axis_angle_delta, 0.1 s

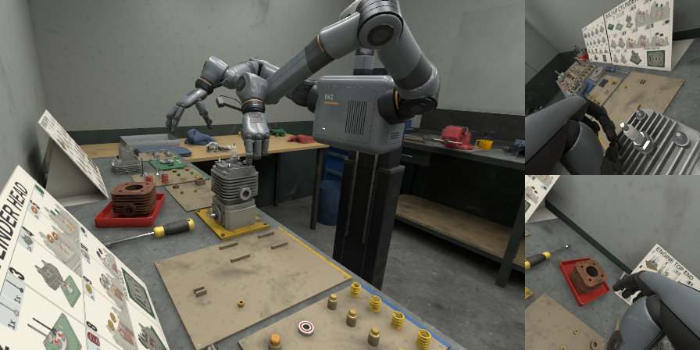R 526 -331 231, -2 0 -100, 99 -10 -2, 96, tips 17 -21 118, 30 113 120, 6 114 121, -19 114 117. L 515 -10 180, -1 0 -100, -45 -89 1, 0, tips 17 -34 107, 25 -56 109, 6 -44 68, -13 -40 60. Base. Camera 977 583 379, -62 -73 -29, -77 64 4

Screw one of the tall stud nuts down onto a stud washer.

right position: 0.0 0.1 0.0; rotation: -0.99 -0.10 -0.06 0.1; thumb: 0.0 0.0 0.0; index: 0.0 0.0 0.0; middle: 0.0 0.0 0.0; ring: 0.0 0.0 0.0
left position: 0.1 0.2 0.0; rotation: -0.01 -0.01 -1.00 28.0; thumb: 0.1 -0.7 -0.3; index: 0.0 0.8 -0.4; middle: 0.0 0.0 -0.3; ring: 0.0 0.0 -0.2
base: 0.0 0.0 0.0
